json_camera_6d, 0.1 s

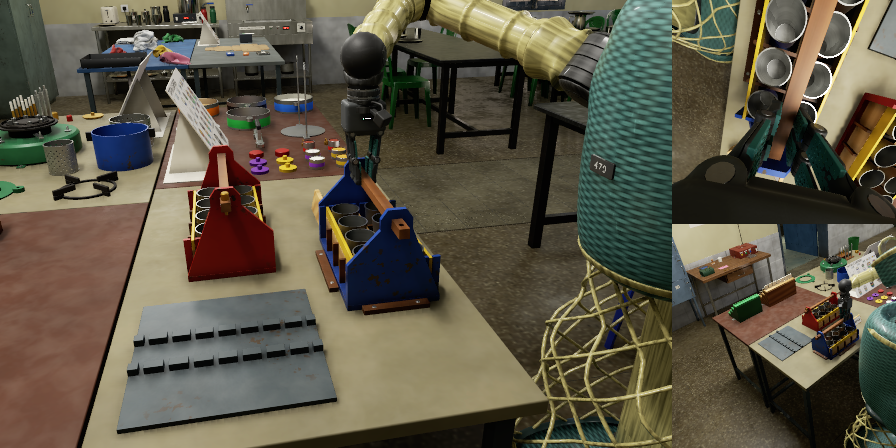R 56 -105 1135, 2 92 39, -98 9 -17, 17. Base. Camera 1337, -1 -91 -41
{"arm": {"position": [0.056, -0.105, 1.135], "rotation": [0.194, 0.381, -0.904, -0.981, 0.090, -0.172], "gripper": 0.017}, "base": [0.000, 0.000, 0.000]}

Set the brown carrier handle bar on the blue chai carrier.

{"arm": {"position": [0.054, -0.110, 1.144], "rotation": [0.193, 0.383, -0.903, -0.981, 0.090, -0.172], "gripper": 0.000}, "base": [0.000, 0.000, 0.000]}
